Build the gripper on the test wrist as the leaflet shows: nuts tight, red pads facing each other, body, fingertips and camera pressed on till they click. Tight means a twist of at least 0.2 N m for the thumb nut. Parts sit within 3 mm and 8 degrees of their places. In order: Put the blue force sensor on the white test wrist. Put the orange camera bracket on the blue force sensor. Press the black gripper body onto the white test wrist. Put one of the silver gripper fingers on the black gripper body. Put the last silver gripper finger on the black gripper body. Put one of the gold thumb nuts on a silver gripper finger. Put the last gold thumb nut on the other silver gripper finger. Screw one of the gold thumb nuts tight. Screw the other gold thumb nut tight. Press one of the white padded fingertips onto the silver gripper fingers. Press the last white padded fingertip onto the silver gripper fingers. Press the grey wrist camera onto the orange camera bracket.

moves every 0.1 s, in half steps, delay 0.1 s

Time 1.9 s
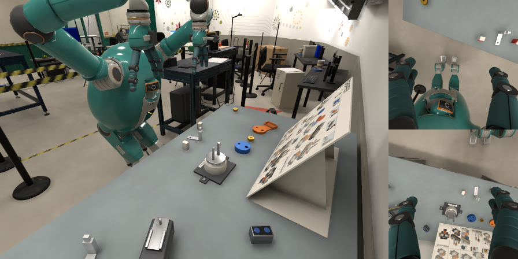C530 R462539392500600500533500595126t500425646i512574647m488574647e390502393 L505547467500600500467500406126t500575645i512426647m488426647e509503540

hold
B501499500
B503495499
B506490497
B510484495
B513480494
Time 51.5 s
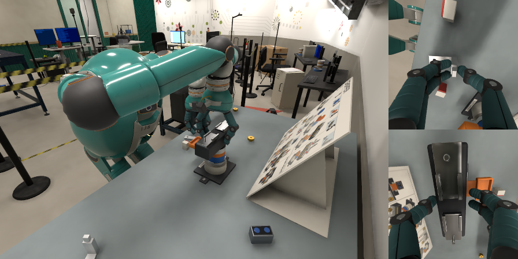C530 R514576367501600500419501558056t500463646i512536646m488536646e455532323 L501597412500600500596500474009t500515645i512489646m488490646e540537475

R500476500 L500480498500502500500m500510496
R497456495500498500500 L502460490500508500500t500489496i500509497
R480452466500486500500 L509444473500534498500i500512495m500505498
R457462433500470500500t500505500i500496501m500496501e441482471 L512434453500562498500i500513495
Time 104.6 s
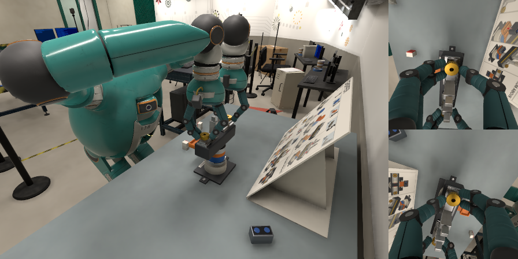C530 R505565353500600500400500495023t500479645i512519646m488519646e440519319 L526566380500600500596500474024t500520645i512479647m488480646e525516454

R498500501500438500500t500499500i500502500m500501500 L500498500500438500500t500501500
R500500500500478500500 L500500502500478500500t500501500
L498500501500496500500
R500500500 L500500500m500499501
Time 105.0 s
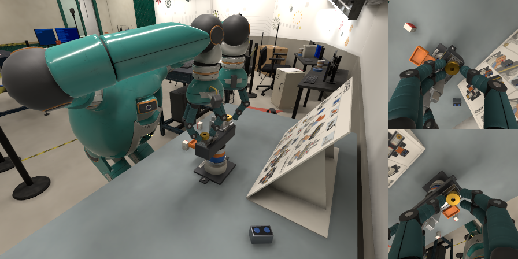C530 R505565354499600500406499467025t500478645i512521646m488520646e441520318 L526566380500600500600500502025t500521645i512479647m488480646e525514454

Rt500503500i500497500m500496500 Lt500496500i500505500m500503501
Rt500504500 L500502500500502500500m500504500
R500500500500508498500t500504500i500497500m500496500 L500502500500510500500t500498500i500501500m500502500
R500502500500544498500t500501500i500501500m500501500e495488503 L500502500500546502500t500498499i500503499m500502499
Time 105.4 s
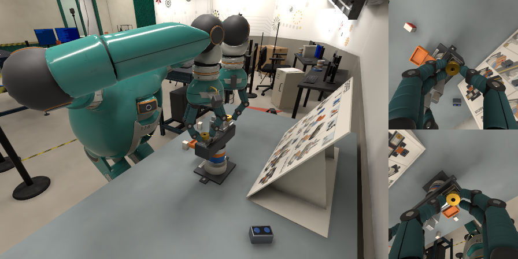C530 R505565354500600500405500469020t500480646i512518646m488517646e441520318 L526566380500600500600500499020t500519645i512481647m488482647e525515454

R499502498500584500500t500504498i500498499m500498499 L500502498500584500500t500493497i500507497m500505498
R499500498500602500500t500509497i500495499m500494498 L500500498500602500500t500490496i500509496m500507497
R499500498500606500500t500514494i500491497m500490496 L499498498500606500500t500490496i500509496m500507497
R499500498500608500500t500514495 L499498498500606500500i500510496m500507497
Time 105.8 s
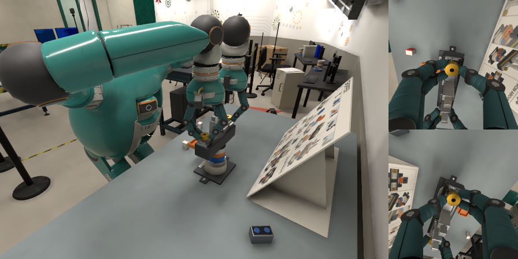C530 R505565353500600500407500538017t500482645i512516645m488515646e440518319 L526567380500600500576500435017t500517644i512482646m488484646e526518453

R499498498500608500500t500510496i500495498m500493498e495484505 L499498498500606500500t500493497i500508497m500506498
R497498497500608500500t500503499i500499499m500498499 L499498498500608500500t500498499i500503499m500502499
R497498497500592500500t500499500i500501500m500501500 L499498498500594500500t500501500i500499500m500499500
R499500498500518500500t500497500i500503500m500502500 L500498498498518500500t500503500i500498500m500498500
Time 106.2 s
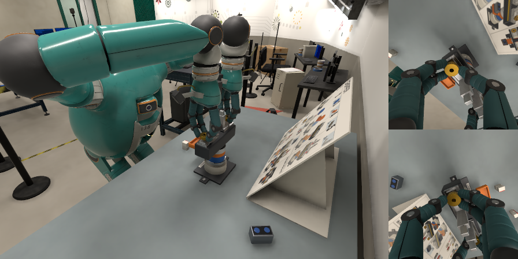C530 R505565353500600500460500592019t500481645i512517645m488518646e439515319 L525567380499600500508501400019t500517644i512480646m488482646e526521452

R500500500500438500500 L502498499498438500500t500502500
R500500500500400500500e504506499 L502500500500400500500
R502500500500394500500i500500501 L502500500500392500500
R501500502500394500500 L500500500500392500500
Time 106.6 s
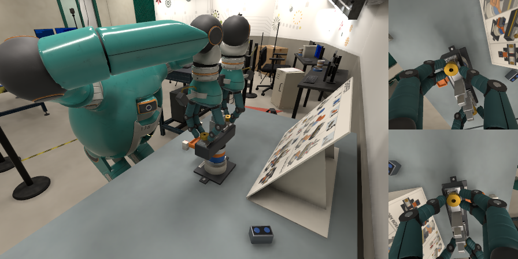C530 R505565353500600500410500543022t500479645i512519646m488518646e439517319 L526566380500600500572500431022t500519644i512479646m488481646e526519453

R500500502500392500500t500503501m500497501 L500502502500394500500t500499501m500502501e494480500
R500500502500392500500i500497501 L500500502500394500500t500498501i500499500m500503501
R500500502500400500500t500499500i500501500m500501500 L500500502500400500500t500500501m500500501
R500502502500438500500t500504498i500497499m500498499 L500500502500438500500t500496499i500505499m500503499
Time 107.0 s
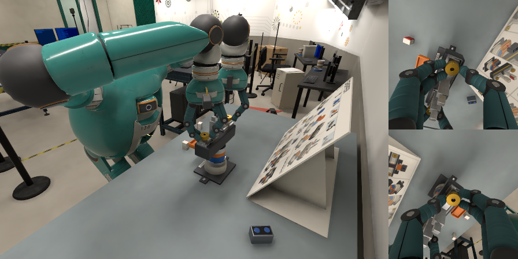C530 R505565354500600500404500471021t500479646i512518646m488517647e440520318 L526567380500600500600500497022t500519645i512479646m488483647e525515454

R500500500500486500500t500511495i500493497m500493497 L500500500500486500500t500490496i500510498m500507497
R500500500500542500500t500512495i500492497m500492497e499490504 L500500500500542500500t500486494i500512496m500510496
R498498500500584500500t500508497i500495498m500495498 L498500500502584500500t500489496i500508498m500506498
R499498498500602500500t500509497i500494498m500494498 L498498500502602500500t500491497m500504499
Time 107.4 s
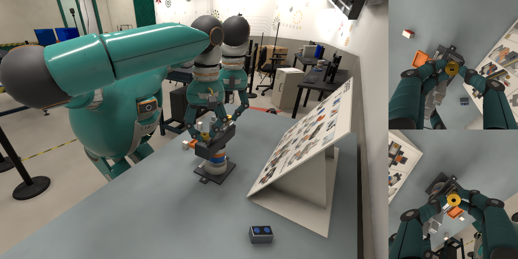C530 R505566354500600500400500508017t500481644i512516645m488515646e440519319 L526567380500600501592500460016t500517645i512482646m488486645e525516454

R499498498500606500500t500510497 L499498498500606500500i500509498
R499498498500608500500t500511496i500493498m500492497e493482504 L500500500500608500500t500489496i500511497m500506498
R499498498500608500500t500509497i500494498m500494498 L500500500500608500500t500494498i500507498m500504499
R497498497500608500500t500503499i500498499m500498499 L500498498500606500500t500498499i500502499m500501499
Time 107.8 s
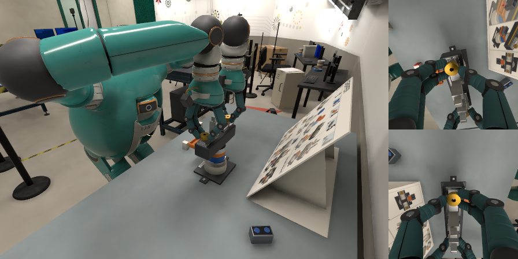C530 R505566353500600500429500570017t500481645i512515645m488515646e439516319 L525567380500600501544501410016t500516645i512481647m488485646e526519453

R497498497500594500500t500499500i500501500m500501500 L500500498500592500500t500501500i500499500m500499500
R499498498500520500500t500498500i500502500m500502500 L502500499498518500500t500503500i500498500m500498500
R502500500500438500500 L504500499498438500500
R502502500500400500500e504506499 L504500501500400500500
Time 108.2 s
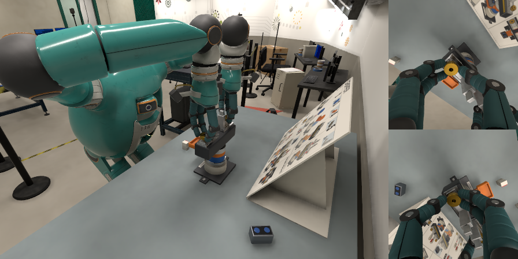C530 R505565353500600500434500575021t500479645i512517645m488518646e439516319 L526567380500600500539500408022t500519645i512479647m488481646e526520453

R502500500500394500500 L502500500500394500500
R500498502500394500500m500499500 L500500500500392500500i500501500m500501499
R500500502500392500500t500502501i500498501m500498501 L500500502500392500500t500497501i500505500m500499500
R500502502500392500500t500499500i500502501m500501500 L501500502500392500500e494480507
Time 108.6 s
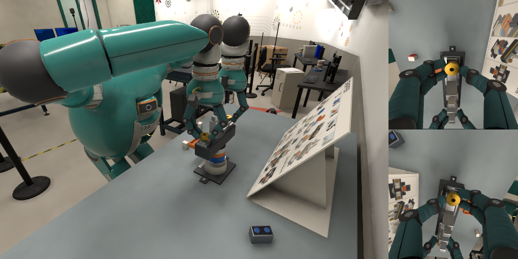C530 R505565353500600500400500504020t500479645i512517646m488517646e440518318 L526567380500600500593500464021t500519645i512480647m488482646e526517453

R500502502500400500500t500505499i500498500m500497499 L500500502500400500500t500501501i500501500
R500500502498438500500t500510496i500494497m500493497 L500500500500440500500t500496497i500503498m500504499
R500500500500486500500t500514495i500491497m500490497 L500500500500488500500t500490495i500507497m500508498
R500500500500542500500i500492497m500492497e497488503 L498500500500542500500t500488495i500508497m500509497
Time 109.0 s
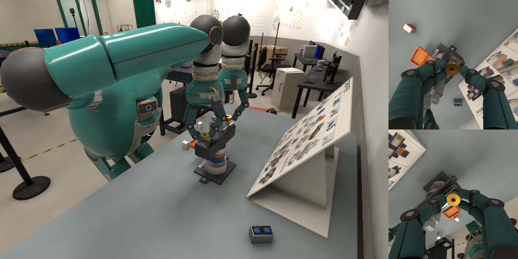C530 R505566354500600500405500469017t500481644i512515645m488515645e440520318 L526567380500600500600500498018t500517644i512481646m488484645e525515454

R499498498500584500500t500513495i500491497m500491497 L498498500500582500500t500492497i500507498m500504499
R499498498500602500500 L499498498500602500500t500492497i500508498m500504499
R499498498500606500500 L499498498500606500500
R499498498500608500500i500492498e495488503 L499498498500608500500t500491497m500505498
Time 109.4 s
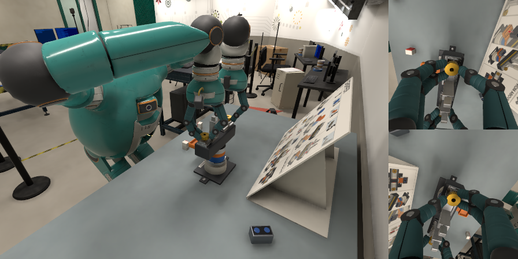C530 R505565353500600500407500537016t500482644i512515645m488515645e440518319 L526567380500600500576500435017t500516644i512481646m488485646e526518453

R499498498500608500500t500510497i500494499m500493498 L499498498500608500500t500493498i500507498m500505499
R497498497500608500500t500503499i500498499m500498499 L499498498500606500500t500498499i500502499m500502499
R497500497500594500500t500499500i500501500m500501500e493484504 L500500500500592500500t500501500i500499500m500499500
R499500498500518500500t500498500i500502500m500502500 L502500499498518500500t500503500i500498500m500498500
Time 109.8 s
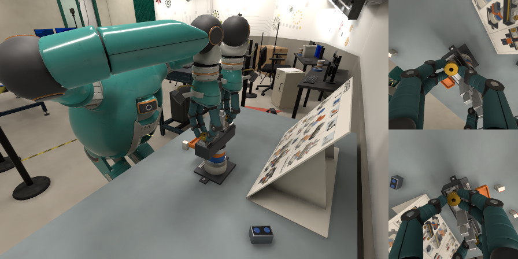C530 R505565353500600500459500591018t500481645i512516646m488517646e439515320 L525567380499600501510501400018t500516644i512480647m488483646e526520452

R499500498500438500500i500501500 L502498499499438498500
R500500500500400500500 L502500500500400500500
R502500500500394500500 L502500500500394500500
R501500502500394500500t500501499m500499499 L501500502500392500500
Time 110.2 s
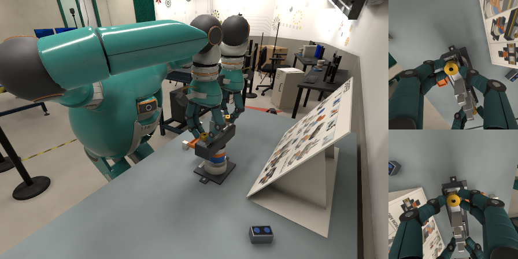C530 R505565353500600500415500552021t500479645i512516646m488518646e439517319 L526567379500600500564500423022t500519644i512478647m488481646e526519453

R500500502500392500500t500499501i500499501m500497501e504506499 L501500502500392500500t500498501i500505500m500503501
R500500502500392500500t500504499i500498500m500498500 L500500502500392500500
R500500502500400500500t500510497i500494498m500494498 L500500502500400500500t500500501i500502500m500500501
R500502502500438500500t500516494i500489496m500490496 L500502500500440500500t500496498i500503498m500503498
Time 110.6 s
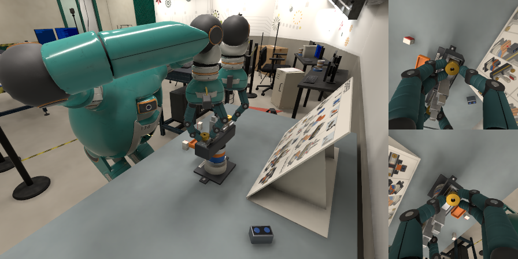C530 R505565353500600500403500477018t500480645i512515646m488516646e440519318 L526567380500600500600500492020t500519646i512481647m488483647e525516454

R500500502500486500500t500514495 L500500500500488500500t500489495i500507497m500507497
R498498500500542500500 L498498500500540500500t500489495m500507497
R498498500500584500500 L498498500500582500500t500492497i500506498m500505498
R498500500500602500500e495484505 L499498498500602500500t500491497i500508498m500506498e500504498
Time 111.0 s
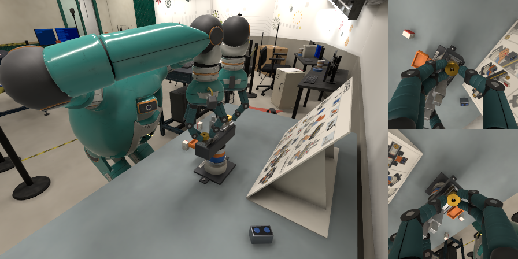C530 R505565353500600500400500508016t500482645i512514646m488515645e440519318 L526567380500600500592500460017t500517644i512482646m488485646e526517454

R499500498500608500500 L499498498500608500500
R499498498500608500500 L499498498500608500500
R499500498500608500500t500510497i500493498m500494498 L499498498500608500500t500494498i500506498m500505499
R499500498500608500500t500503499i500498499m500498499 L499498498500608500500t500498499i500502499m500502499
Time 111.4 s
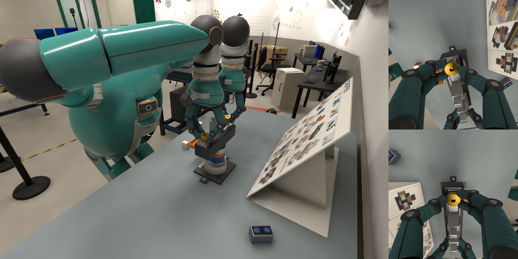C530 R505566353500600500430500571016t500482645i512514646m488515645e439517319 L525567379500600500544500410017t500516645i512481647m488484646e526519453

R499498498500592500500t500499500i500501500m500501500e495484505 L500498498500592500500t500501500i500499500m500500499
R499500498500518500500t500498500i500502500m500502500 L502498499500518500500t500503500i500499500m500499500
R500500498500438500500t500498500 L502500500500438500500t500503500i500499500m500499500
R502500500500400500500 L502500500500400500500
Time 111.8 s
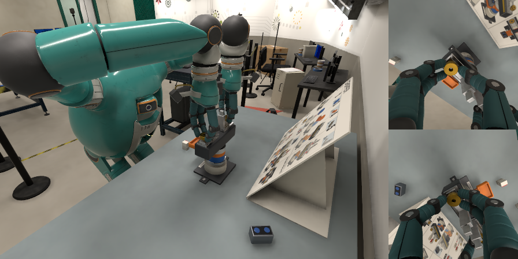C530 R504565353500600500441500581021t500479645i512516646m488518646e438516319 L525566379500600500529500404022t500519645i512479647m488481647e526520453

R502500500500394500500 L502500500500392500500m500500499
R500500502500394500500t500501500 L502500500500392500500
R500500502500392500500e504506499 L501500502500392500500
R501500502500392500500 L501500502500392500500t500501500i500501499m500498500
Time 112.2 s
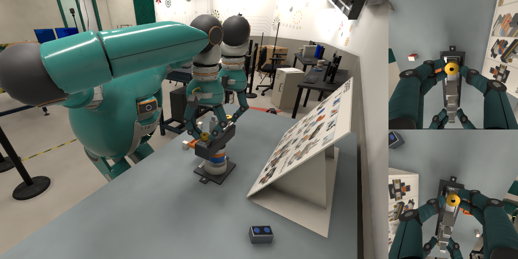C530 R505565353500600500401500515021t500479645i512517646m488518646e440518318 L526566380500600500589500455023t500519645i512478647m488482646e526517453

R500500502500400500500 L500500502500400500500t500502501i500501500m500498501
R500502502500438500500 L500502500500438500500m500498501
R500500502500478500500t500502499 L500500500500478500500
R500500500500496500500 Lt500501500
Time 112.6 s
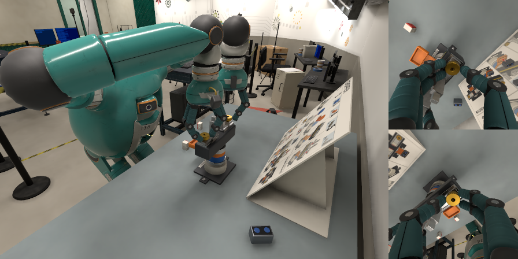C530 R505565354500600500406500467021t500479645i512517646m488518646e440520318 L526567380500600500600500502025t500521646i512479647m488480647e525516454

hold
hold
R498500500498502500500t500499501i500499501m500498501 L498500500500502500500t500496500i500505500m500504500
R498500500498510500500t500502500i500499500m500499500 L498500501500510500500t500495500m500505500
R500500500500546500500t500508498i500494498m500495499 L498500501500546500500t500498500i500501500m500501500
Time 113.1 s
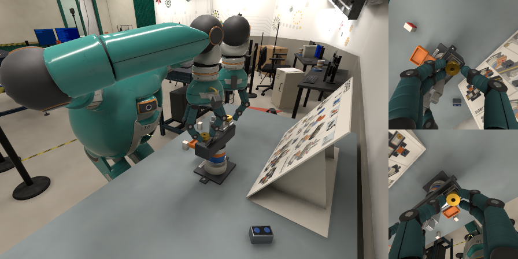C530 R505565354500600499405500470021t500479645i512516647m488517646e440520318 L526567380500600500600500498021t500520646i512482647m488482647e525516454

R500502500500582500500t500514495i500491496m500492497e495488503 L500500500500584500500t500496499i500503499m500503499
R500500498500600500500t500512495 L499502498500602500500t500490496i500508497m500506497
R499500498500606500500 L499500498500606500500t500486494i500512495m500510496
R499500498500608500500t500512495i500491497 L499500498500606498500
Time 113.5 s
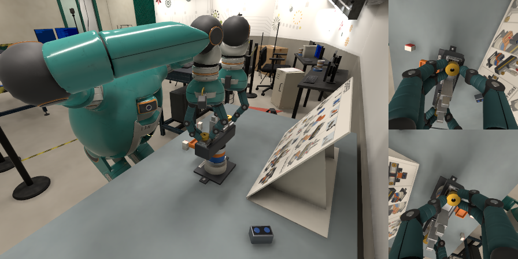C530 R505566354500600500404500528016t500481645i512515645m488515645e440518319 L526567380500600500582500442017t500518645i512483647m488484646e526519453

R497498497500608500500t500509497i500493498m500495498e495488503 L499500498500606498500t500490496i500509497m500507498
R497500497500608500500t500503499i500498499m500498499 L499498498500608500500t500497499i500503499m500502499
R497500497500592500500t500499500i500501500m500501500 L499498498500594500500t500502500i500499500m500499500
R499500498500518500500t500498500i500502500m500501500e496494501 L499498498500518500500t500503500i500498500m500498500
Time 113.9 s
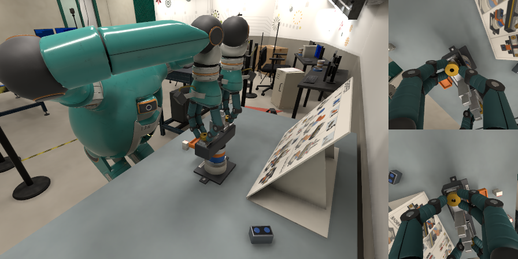C530 R505566353500600500453500588017t500481644i512515645m488516646e439516319 L525567380500600500517500401018t500517645i512482647m488484646e527521453

R500500500500438500500i500502500 L500500498500438500500t500503501m500498500e496488501
R502500500500400500500 L502500499500400500500
R502500500500394500500 L502500500500392500500
R500500502500394500500 L501500502500392500500
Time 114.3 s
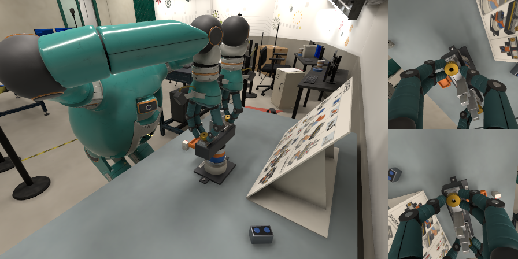C530 R505566353500600500420500560021t500479645i512517646m488518646e439517319 L526567379500600500556500417023t500520645i512479647m488481646e526519453

R500500502500392500500t500502501i500499501m500502501 L501500502500394500500t500496500m500503501
R500500502500392500500t500501500i500501500m500500501e502506499 L500500502500394500500t500497499i500502499m500501500
R500500502500400502500t500506498i500496499m500496499 L500500502500400500500t500493498i500507499m500504499
R500500502500438500500t500512495i500492497m500491497 L500500502500438500500t500488495i500510497m500508497
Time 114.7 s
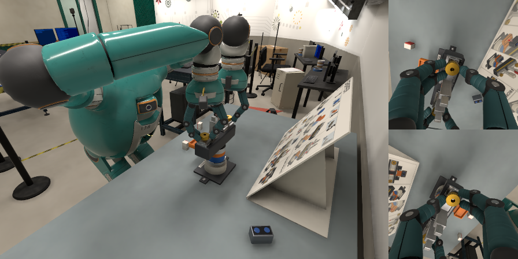C530 R505566353500600500401500485021t500479645i512517646m488518646e440519318 L526567380500600500598500483020t500519645i512481646m488483646e525516454

R500500502500486500500t500513495i500491497m500490496 L498500501500486500500t500486494i500511496m500509496
R498500500500542500500t500513495i500491497m500491497 L498500500500542500500m500507497
R498498500500584500500 L498498500500584500500t500486495i500511497m500507498
R499498498500602500500e495488503 L498498500500602500500
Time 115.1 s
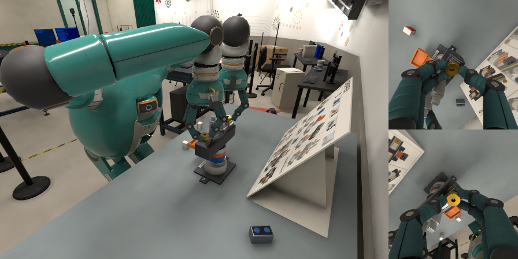C530 R505566354500600500401500489016t500481644i512514645m488515645e440519318 L526567380500600500598500478016t500517644i512483646m488486645e526517454

R499498498500606500500 L498498500500606500500i500511496
R499498498500608498500 L498500500500608500500
R499498498499608498500t500510497i500494498m500494498e493488502 L499500498500608500500t500490496i500509497m500505498
R497500497498608500500t500503499i500498499m500498499 L499498498500608500500t500497499i500503499m500502499
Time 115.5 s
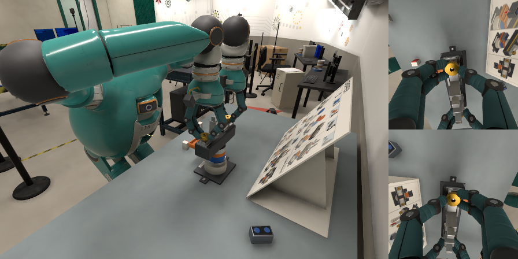C530 R505566353500600500423500563016t500481644i512514645m488515646e439517319 L525567380500600500553500415016t500516645i512482646m488485645e526520453

R497500497500594500500t500499500i500501500m500501500 L499498498500592500500t500501500i500499500m500499500
R499500498500518500500t500498500i500502500m500501500e496494501 L500500498500518500500t500503500i500499500m500499500
R500500498500438500500i500501500 L502500499500438500500t500503500i500498500m500498500e495484503
R500500500500400500500 L502500500498400500500
